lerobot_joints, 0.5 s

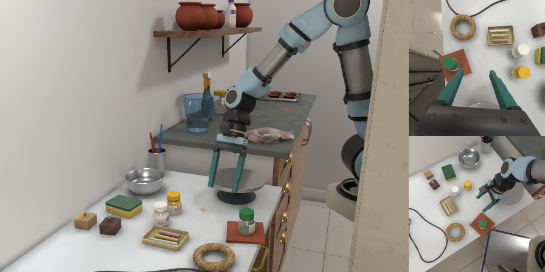R joints 28 9 -14 133 43 41 70, 512 -296 113, 34 25 -91, 59 -81 -1, 62. Torso joints 537. Camera 972 568 549, -40 -87 -29, -91 42 1
{"j1.pos": 27.6, "j2.pos": 9.0, "j3.pos": -13.5, "j4.pos": 132.7, "j5.pos": 42.7, "j6.pos": 41.2, "j7.pos": 69.6, "grip.pos": 77, "t1.pos": 537.0}

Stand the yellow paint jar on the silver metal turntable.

{"j1.pos": 27.0, "j2.pos": 12.3, "j3.pos": -15.8, "j4.pos": 128.5, "j5.pos": 46.8, "j6.pos": 34.6, "j7.pos": 84.5, "grip.pos": 77, "t1.pos": 537.0}
